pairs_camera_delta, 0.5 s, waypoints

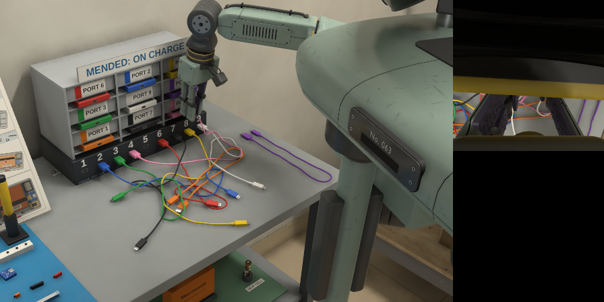R -84 -103 1384, -15 77 62, 70 -36 62, 20. Base. Camera 737, 2 -85 -52

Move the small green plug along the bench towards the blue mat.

position x=+16 y=+2 z=-65 rotation rx=+0.3 ry=-8.1 rz=-4.8 grip=+26 | base forward=+0 left=+0 turn_left=+0.0
